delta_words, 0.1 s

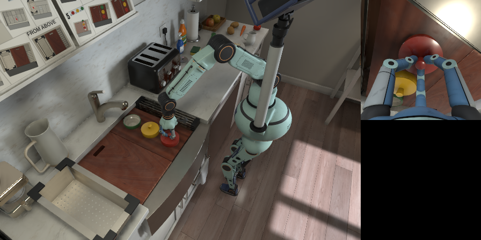R -71 1023 850, 1 100 0, -49 1 -87, 15, tips 0 -16 146, 13 7 146, -14 8 146. Base. Camera 1299, -1 73 69, 100 1 0

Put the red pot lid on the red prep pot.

R down 3 close 15t500507497i492495495m509494495
